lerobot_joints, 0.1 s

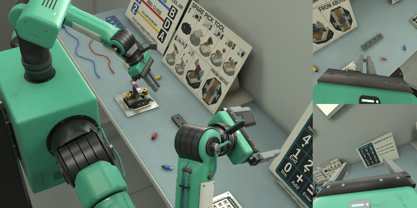R joints 11 65 45 138 80 -87 -135, 434 -424 1360, 90 18 -40, 4 -94 -34, 110. L joints 78 72 -93 131 -113 48 19, 497 233 1023, 40 -41 -82, -72 -70 0, 10. Torso joints 726. Base. Camera -127 -1052 2125, 34 69 -64, 89 -45 -2
{"right_j1.pos": 11.4, "right_j2.pos": 64.9, "right_j3.pos": 44.6, "right_j4.pos": 137.7, "right_j5.pos": 80.3, "right_j6.pos": -87.4, "right_j7.pos": -135.2, "right_grip.pos": 100, "left_j1.pos": 78.1, "left_j2.pos": 71.9, "left_j3.pos": -93.4, "left_j4.pos": 130.6, "left_j5.pos": -113.4, "left_j6.pos": 47.7, "left_j7.pos": 19.0, "left_grip.pos": 9, "t1.pos": 725.8, "forward.pos": 0.0, "left.pos": 0.0, "turn_left.pos": 0.0}

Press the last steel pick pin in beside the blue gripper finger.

{"right_j1.pos": 11.4, "right_j2.pos": 64.9, "right_j3.pos": 44.6, "right_j4.pos": 137.6, "right_j5.pos": 80.3, "right_j6.pos": -87.4, "right_j7.pos": -135.1, "right_grip.pos": 100, "left_j1.pos": 77.4, "left_j2.pos": 80.3, "left_j3.pos": -93.7, "left_j4.pos": 131.5, "left_j5.pos": -107.9, "left_j6.pos": 44.9, "left_j7.pos": 9.5, "left_grip.pos": 0, "t1.pos": 725.8, "forward.pos": 0.0, "left.pos": -0.2, "turn_left.pos": 0.0}
